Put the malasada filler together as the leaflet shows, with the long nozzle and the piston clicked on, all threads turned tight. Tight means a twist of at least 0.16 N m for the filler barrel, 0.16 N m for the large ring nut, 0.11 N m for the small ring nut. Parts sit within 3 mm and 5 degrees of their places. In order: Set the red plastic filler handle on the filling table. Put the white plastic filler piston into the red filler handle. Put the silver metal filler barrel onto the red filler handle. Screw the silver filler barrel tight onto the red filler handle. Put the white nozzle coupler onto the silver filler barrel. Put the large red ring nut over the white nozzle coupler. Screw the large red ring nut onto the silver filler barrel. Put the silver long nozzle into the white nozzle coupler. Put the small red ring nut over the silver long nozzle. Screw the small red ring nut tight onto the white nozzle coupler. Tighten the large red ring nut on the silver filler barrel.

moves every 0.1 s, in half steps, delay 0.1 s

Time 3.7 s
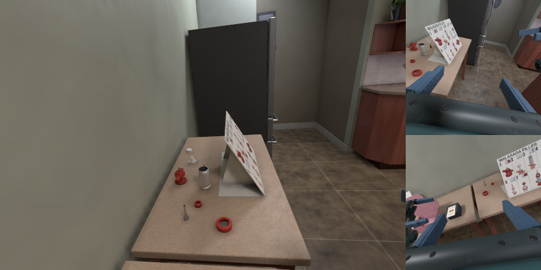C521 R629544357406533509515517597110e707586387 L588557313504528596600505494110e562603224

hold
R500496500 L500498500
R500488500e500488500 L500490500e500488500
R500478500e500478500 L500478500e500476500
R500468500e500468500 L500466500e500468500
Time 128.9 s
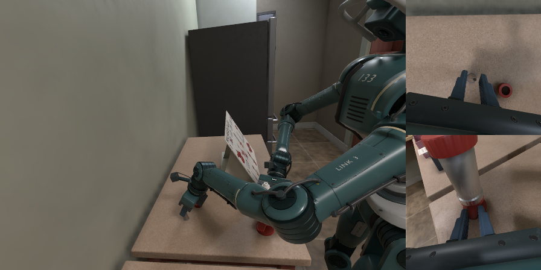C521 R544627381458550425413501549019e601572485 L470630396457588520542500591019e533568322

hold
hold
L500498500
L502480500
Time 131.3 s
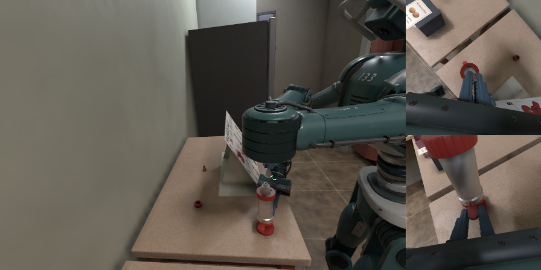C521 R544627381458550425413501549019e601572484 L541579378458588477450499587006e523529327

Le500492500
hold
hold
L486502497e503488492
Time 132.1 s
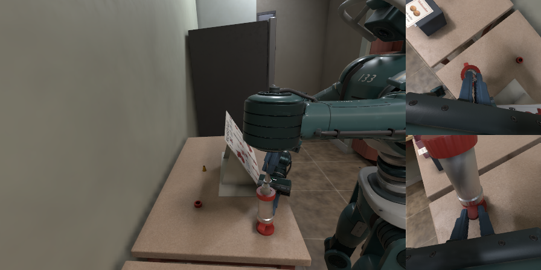C521 R544627381458550425413501549019e601572485 L539582377459588476449500586006e524524325

L498516500e503490506
L500518500e501494506
L500514500e500494504
L500508500e500494502
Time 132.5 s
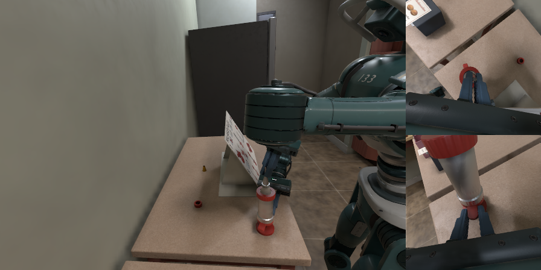C521 R544627381458550425413501549019e601573485 L537585376459588476449500586006e524522325

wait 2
L500502500
L500504500
hold
L500504500500500500521
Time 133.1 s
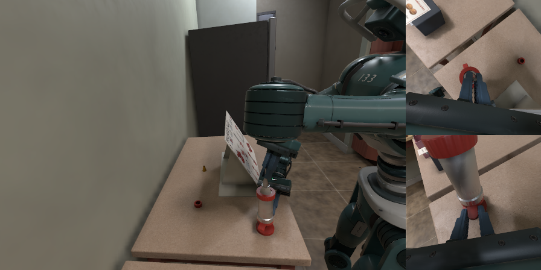C521 R544627381458550425413501549019e601572485 L537586376459588476449500586006e524521325

hold
hold
hold
L500496500
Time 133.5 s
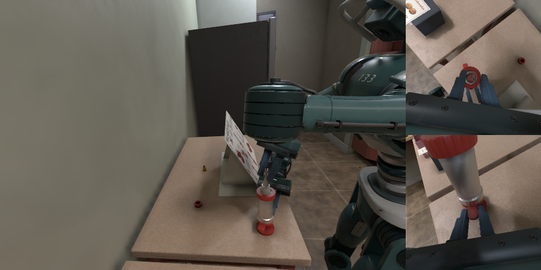C521 R544627381458550425413501549019e601572485 L537587376459588476449500586027e524521325

L500480500e504476498
L498460502502498500510e510452495
L489440507504494500500e513450487
L475432514508488497524e516452482
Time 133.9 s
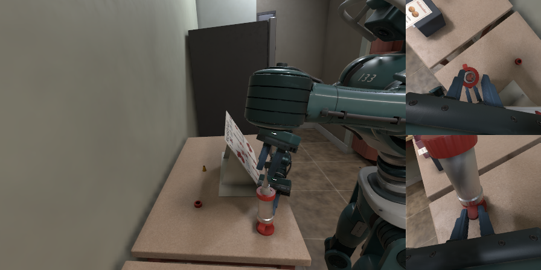C521 R544627381458550425413501549019e601572485 L537580377459588476448499585037e525516325

L455454528516478494500e510474481
L436486540522468494500e501502492
L434528543524464494500
L437558538522464494500
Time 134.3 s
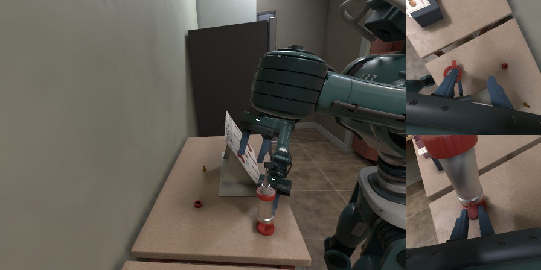C521 R544627381458550425413501549019e601573485 L526573384467592480432491573057e527510322

L441572536520464494500
L443574538518464494500
L443574538518464494500
L441574536518464494500
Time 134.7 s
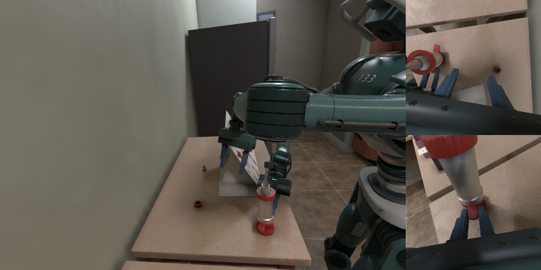C521 R544627381458550425413501549019e601572485 L513589392477596486414487550057e525520325

L441574536515464493500
L443574538513466493500
L443574538513464493500
L443574538513464491500
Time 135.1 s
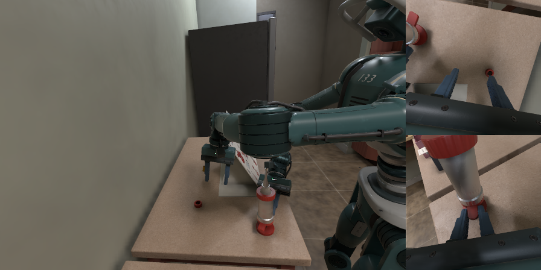C521 R544627381458550425413501549019e601572485 L500605400486599491403489523057e523531332

L443574538513464491500
L445572537511464491500
L449568535509466491500
L457562530507470491500
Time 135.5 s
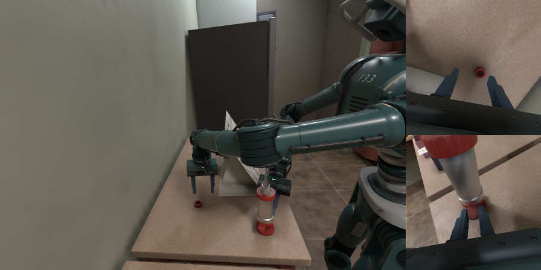C521 R544627381458550425413501549019e601572485 L487620408496600497400496494057e524543344

L474550519506478495500
L489538511504484500500
L496522504
L500508502500498500500
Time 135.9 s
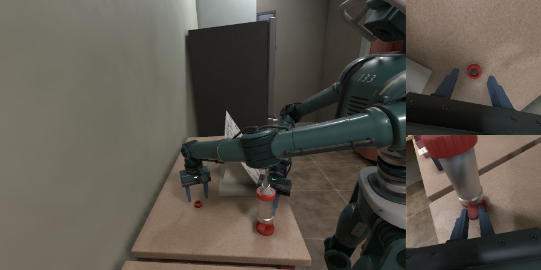C521 R544627381458550425413501549019e601572485 L482630412500600501402500478057e528551356

hold
hold
L498518500500500500496
L496532500500500500494
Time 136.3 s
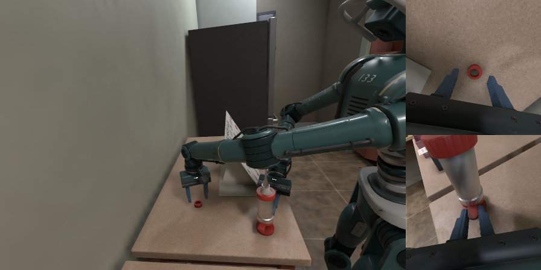C521 R544627381458550425413501549019e601572485 L482631412500600501402500478056e529552357

L498532502
L496524502
L498514500
hold
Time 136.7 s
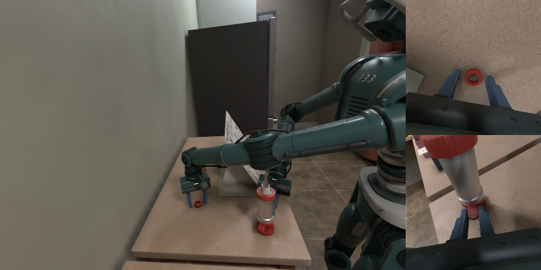C521 R544627381458550425413501549019e601572485 L482637412500600501402501478051e532556362

hold
L500500500500500500494
hold
L500500500500500500494
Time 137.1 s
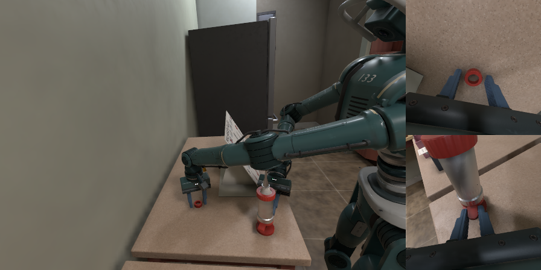C521 R544627381458550425413501549019e601572485 L482637412500600501402500478045e532556362

hold
L500500500500500500494
hold
L500500500500500500494
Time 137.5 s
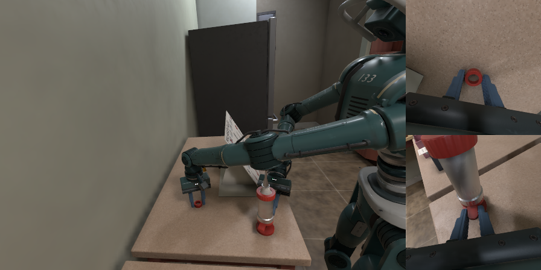C521 R544627381458550425413501549019e601572485 L482637412500600501402500478035e532556362

hold
L500500500500500500494
hold
L500496500
L502478500
L506458495500502500500
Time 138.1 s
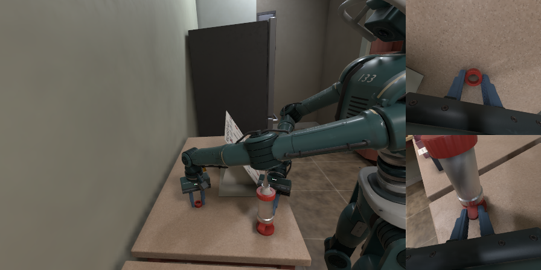C521 R544627381458550425413501549019e601572485 L482637412500600501402500478031e532556362

L521446486500508500500
L538440476500512500500
L551434469500516498500e474448416
L559428464500520498500e482444417
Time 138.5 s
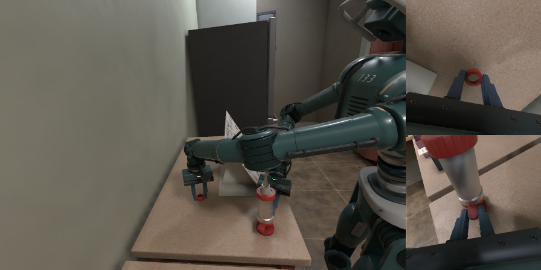C521 R544627381458550425413501549019e601572485 L486626409499600501401499483031e526548348

L563426462500522498500
L565426462500522498500
L565426462498522498500
L563424462498522498500
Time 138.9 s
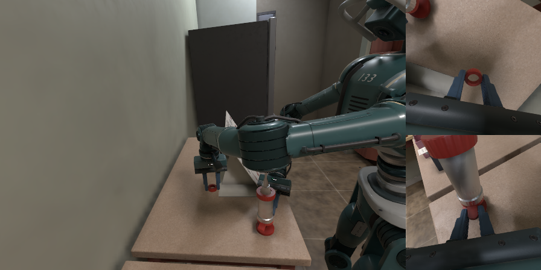C521 R544627381458550425413501549019e601572485 L499610401499600501400499499031e523537331

L563424462500522498500
L563426462500522498500
L563424462500522498500
L563424462498522498500
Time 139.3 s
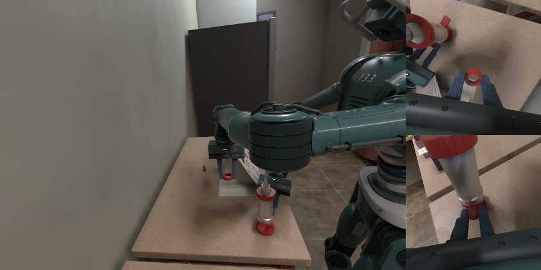C521 R544627381458550425413501549019e601572485 L513593392499600501401499516031e525529317

L563426462498522498500
L565428462500522498500
L566444459500520498500e520470460
L568468459500520498500
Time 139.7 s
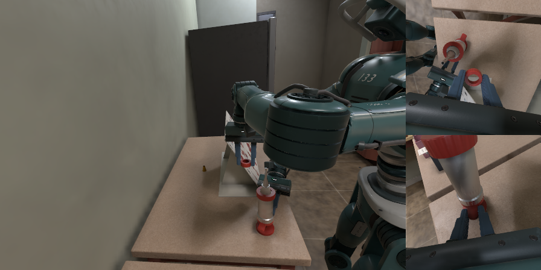C521 R544627381458550425413501549019e601572485 L527576383499600501405499532031e529522307

L555496469500516498500
L532518481500512498500
L513520493498508498500
hold
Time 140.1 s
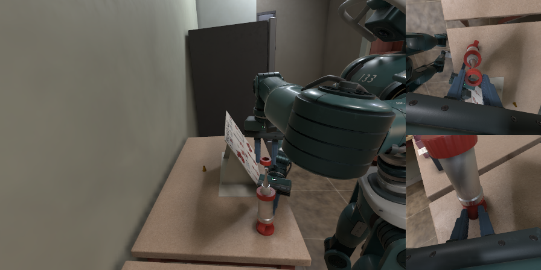C521 R544627381458550425413501549019e601573485 L538574376500600501410500543031e532521301

hold
L500500500
hold
L498514500
L496532502
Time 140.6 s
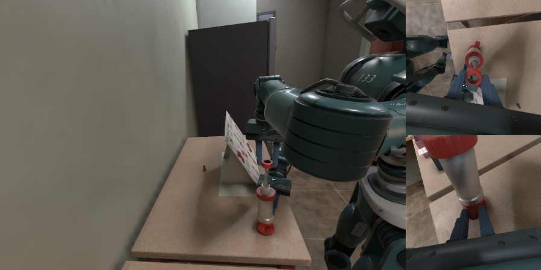C521 R544627381458550425413501549019e601573485 L539575376500600500410500544031e532521301

L496544502
L498552500
L500552500
L500550500
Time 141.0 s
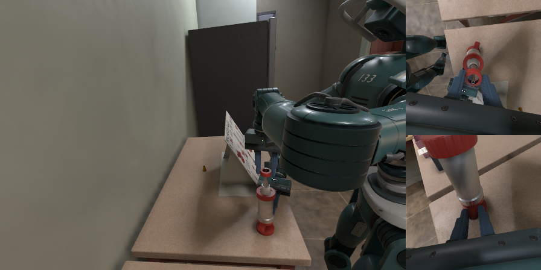C521 R544627381458550425413501549019e601573485 L538585377501600500410501544031e531525301

L500540500
L500526500
L500512500
hold
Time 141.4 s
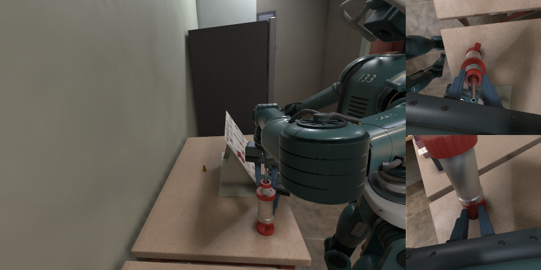C521 R544627381458550425413501549019e601572485 L538593377500600500410500544031e530529302

L500506500500500500500
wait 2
L500504500
L500500502
L500502502
